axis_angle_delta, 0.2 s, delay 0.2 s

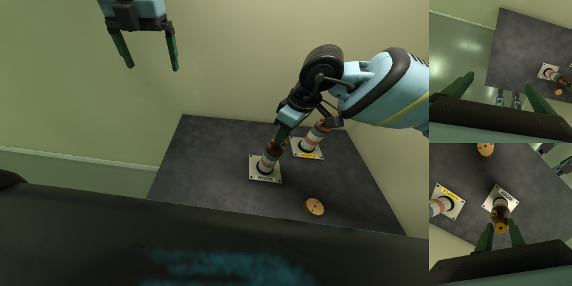R 444 -162 214, 0 0 -100, -75 66 1, 31. L 484 217 395, 0 0 -100, 0 -100 0, 110. Base. Camera 126 10 555, 61 8 -79, 13 -99 0

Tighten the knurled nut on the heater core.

right position: 0.0 0.0 0.0; rotation: 0.00 0.00 -1.00 17.2; gripper: 0.0
left position: 0.0 0.0 0.0
base: 0.0 0.0 0.0
